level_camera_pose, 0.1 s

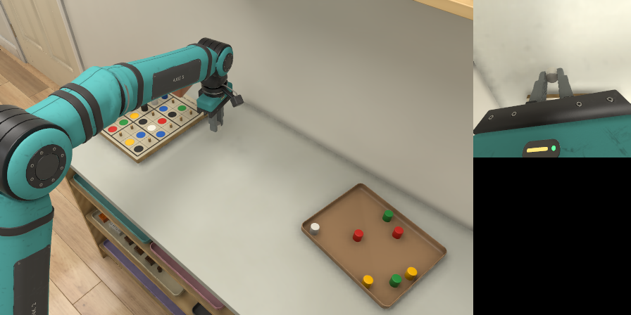R -59 807 890, 0 100 0, -51 0 -86, 20. Camera 886, 0 73 69, 100 0 0
R485702473500600500449500414020

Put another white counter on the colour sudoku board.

R473702486500600500446500416012
